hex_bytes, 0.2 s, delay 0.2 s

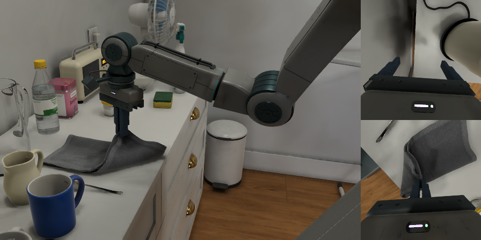R -139 387 816, -2 100 0, -77 -2 64, 5. L -422 308 -5, 0 100 0, 22 0 98, 110. Camera 1266, 1 40 92, 100 -3 0

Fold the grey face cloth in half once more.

87B90381474C815674F5D800800800800800800000
